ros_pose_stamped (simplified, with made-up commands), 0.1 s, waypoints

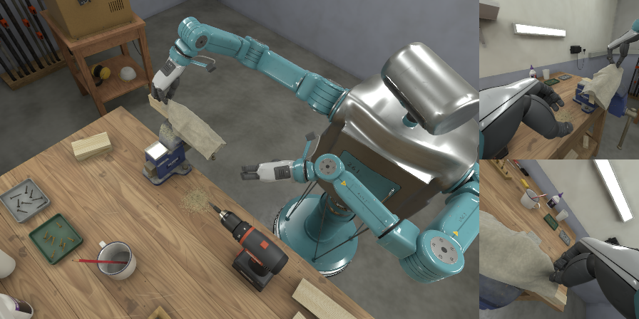R 427 -614 227, -1 -18 -98, 99 -10 1, 0, tips 15 39 125, 22 52 126, 4 52 126. L 410 -261 185, -12 -66 -74, -91 37 -18, 36, tips 15 -21 124, 21 -72 125, 4 -72 125. Camera 819 -32 886, -47 -32 -82, -66 75 8
right_pose: {position: {x: 0.4273, y: -0.6136, z: 0.2265}, orientation: {x: 0.740, y: 0.667, z: -0.063, w: 0.062}}
right_gripper: {position: 0.0000}
right_thumb: {thumb_x: 0.0153, thumb_y: 0.0393, thumb_z: 0.1250}
right_index: {index_x: 0.0219, index_y: 0.0524, index_z: 0.1259}
right_middle: {middle_x: 0.0043, middle_y: 0.0518, middle_z: 0.1257}
left_pose: {position: {x: 0.4102, y: -0.2610, z: 0.1854}, orientation: {x: 0.496, y: -0.790, z: 0.268, w: 0.243}}
left_gripper: {position: 0.0362}
left_thumb: {thumb_x: 0.0150, thumb_y: -0.0211, thumb_z: 0.1242}
left_index: {index_x: 0.0213, index_y: -0.0722, index_z: 0.1254}
left_middle: {middle_x: 0.0039, middle_y: -0.0724, middle_z: 0.1252}

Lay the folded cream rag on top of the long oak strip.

right_pose: {position: {x: 0.4229, y: -0.6172, z: 0.2158}, orientation: {x: 0.741, y: 0.666, z: -0.065, w: 0.064}}
right_thumb: {thumb_x: 0.0171, thumb_y: 0.0622, thumb_z: 0.1156}
right_index: {index_x: 0.0200, index_y: 0.0385, index_z: 0.1192}
right_middle: {middle_x: 0.0048, middle_y: 0.0435, middle_z: 0.1214}
left_pose: {position: {x: 0.4105, y: -0.2621, z: 0.1849}, orientation: {x: 0.496, y: -0.790, z: 0.268, w: 0.243}}
left_gripper: {position: 0.0363}
left_thumb: {thumb_x: 0.0150, thumb_y: -0.0205, thumb_z: 0.1242}
left_index: {index_x: 0.0214, index_y: -0.0728, index_z: 0.1252}
left_middle: {middle_x: 0.0040, middle_y: -0.0728, middle_z: 0.1250}
